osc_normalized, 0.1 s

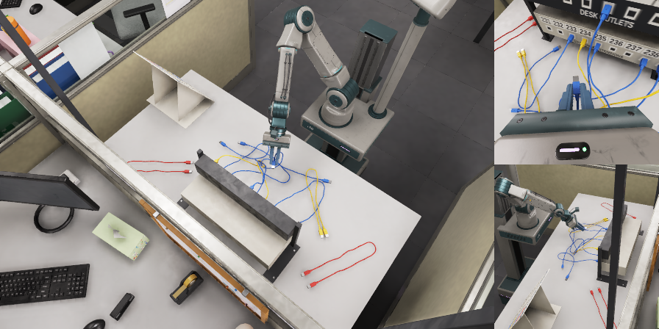R 501 -48 164, 57 32 -76, 48 -88 -1, 13. Base. Camera 1088 348 1431, -35 -33 -88, -63 77 -4

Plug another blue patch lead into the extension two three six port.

[0.014, -0.076, -0.004, 0.001, -0.018, -0.115, 1.00, 0.000, 0.000, 0.000]
